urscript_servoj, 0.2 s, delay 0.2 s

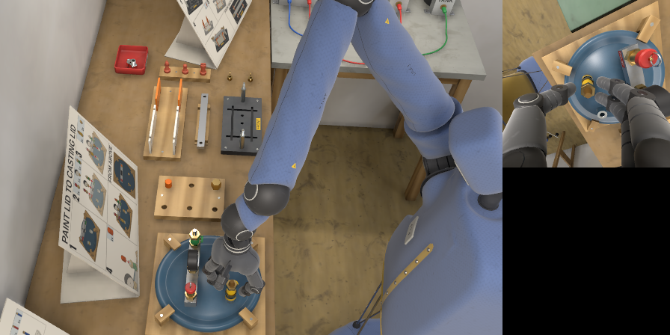R joints 144 1 -125 119 -36 32 -136, 550 136 110, 1 0 -100, 96 -29 0, 34, tips 0 -30 176, 15 27 178, -15 28 178. Torso joints 499. Base. Camera 467 826 1389, 6 -63 -77, -98 -19 7
servoj([2.5052, 0.0101, -2.1806, 2.0785, -0.6267, 0.5612, -2.3721])
rq_move(197)
set_thumb([0.000, -0.030, 0.176])
set_index([0.015, 0.027, 0.178])
set_middle([-0.015, 0.028, 0.178])
set_torso([0.499])
set_base([0.000, 0.000, 0.0000])

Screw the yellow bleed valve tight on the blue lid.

servoj([2.5036, 0.0115, -2.1809, 2.0775, -0.6267, 0.5646, -2.3717])
rq_move(203)
set_thumb([0.000, -0.027, 0.177])
set_index([0.015, 0.023, 0.178])
set_middle([-0.015, 0.025, 0.178])
